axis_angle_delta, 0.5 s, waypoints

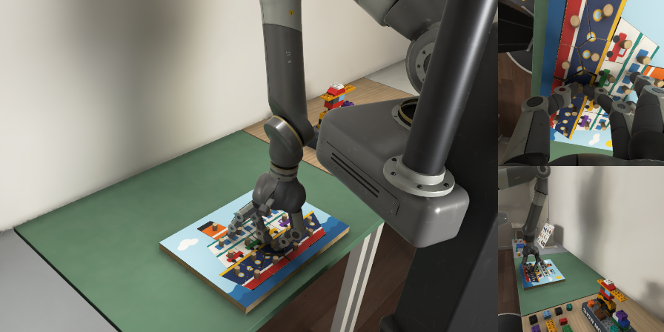R 303 118 50, 0 0 -100, 82 57 0, 7, tips 0 -18 175, 30 94 176, 0 13 177, -30 102 174. Base. Camera -436 630 782, 74 -43 -52, -45 -89 9

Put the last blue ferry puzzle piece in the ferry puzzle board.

position: 0.1 0.0 -0.5; rotation: 0.26 -0.96 0.03 0.1; gripper: 0.0; thumb: 0.0 0.8 -0.3; index: 0.0 0.0 0.0; middle: 0.0 -1.3 -0.6; ring: 0.0 0.7 -0.5
base: 0.0 0.0 0.0
